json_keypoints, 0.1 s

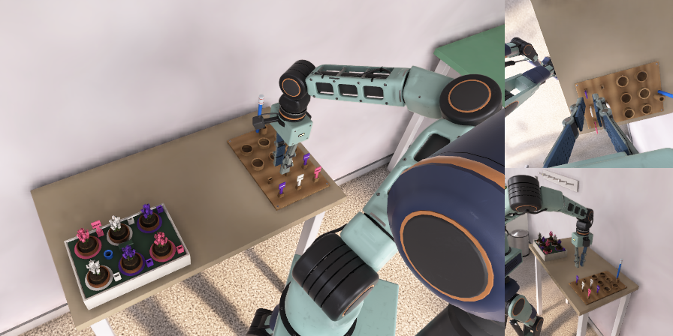R 191 -395 150, 0 0 -100, 73 -68 0, 20. Base. Camera 117 355 1018, 13 -63 -77, -96 -28 7
{"arm": {"points": [190.5, -395.4, 269.8, 176.3, -381.2, 149.8, 205.5, -408.6, 149.8]}, "base": [0.0, 0.0, 0.000]}

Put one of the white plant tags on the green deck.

{"arm": {"points": [158.5, -420.9, 252.2, 143.8, -407.3, 132.2, 172.9, -434.7, 132.2]}}
